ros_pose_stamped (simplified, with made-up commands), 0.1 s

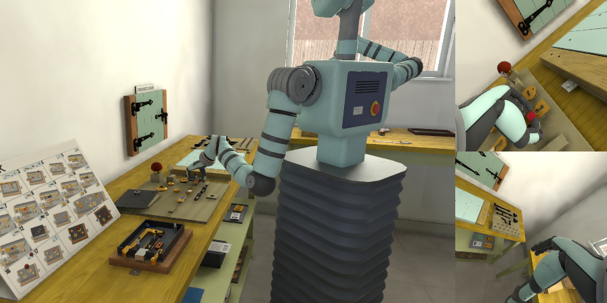R 366 -425 415, 0 0 -100, 100 0 0, 81, tips 13 -10 103, 18 89 104, 3 90 105. L 413 311 6, 9 -10 -99, -74 -68 0, 7, tips 14 -24 91, 15 -51 92, 6 -37 58. Base. Camera -632 953 478, 77 -59 -27, -60 -80 2
right_pose: {position: {x: 0.3662, y: -0.4253, z: 0.4149}, orientation: {x: -0.707, y: -0.707, z: 0.000, w: 0.003}}
right_gripper: {position: 0.0806}
right_thumb: {thumb_x: 0.0126, thumb_y: -0.0103, thumb_z: 0.1033}
right_index: {index_x: 0.0178, index_y: 0.0890, index_z: 0.1043}
right_middle: {middle_x: 0.0034, middle_y: 0.0896, middle_z: 0.1053}
left_pose: {position: {x: 0.4129, y: 0.3113, z: 0.0063}, orientation: {x: 0.914, y: -0.400, z: 0.064, w: 0.029}}
left_gripper: {position: 0.0073}
left_thumb: {thumb_x: 0.0143, thumb_y: -0.0238, thumb_z: 0.0906}
left_index: {index_x: 0.0150, index_y: -0.0507, index_z: 0.0918}
left_middle: {middle_x: 0.0056, middle_y: -0.0369, middle_z: 0.0584}
base: {forward: 0.0000, left: 0.0000, turn_left: 0.000}

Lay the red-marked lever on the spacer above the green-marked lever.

right_pose: {position: {x: 0.3665, y: -0.4252, z: 0.4148}, orientation: {x: -0.707, y: -0.707, z: 0.000, w: 0.003}}
left_pose: {position: {x: 0.4048, y: 0.3193, z: 0.0200}, orientation: {x: 0.905, y: -0.421, z: 0.063, w: 0.026}}
left_gripper: {position: 0.0036}
left_thumb: {thumb_x: 0.0143, thumb_y: -0.0263, thumb_z: 0.0895}
left_index: {index_x: 0.0149, index_y: -0.0478, index_z: 0.0908}
left_middle: {middle_x: 0.0056, middle_y: -0.0369, middle_z: 0.0554}
base: {forward: 0.0001, left: -0.0001, turn_left: 0.000}
